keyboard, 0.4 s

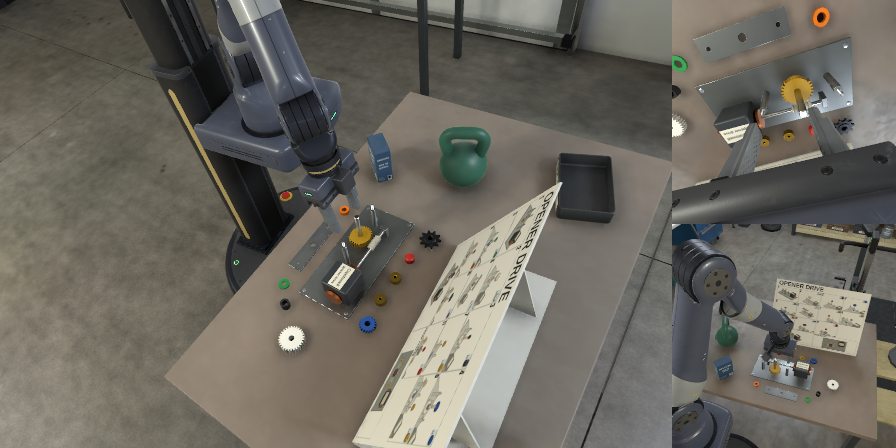R -99 685 570, 14 98 -11, 58 1 82, 56. Base. Camera 1541, -13 77 62, 99 17 0

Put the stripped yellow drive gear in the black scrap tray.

> d15 f56 w13 k1 l1
